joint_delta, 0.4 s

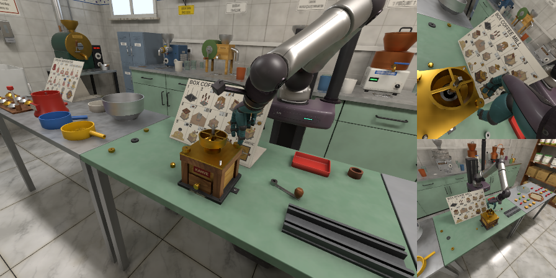R joints -29 51 -48 83 8 84 127, 498 -82 162, 0 0 -100, -81 -59 0, 38, tips 15 20 125, 24 73 125, 6 73 125, -10 40 66, -21 39 59. Torso joints 668. Base. Camera 1015 104 419, -78 -44 -45, -51 86 4

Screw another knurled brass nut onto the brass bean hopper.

R489442472465465582482499t500500500i500500500m500500500r500500500l500500500 B500500500
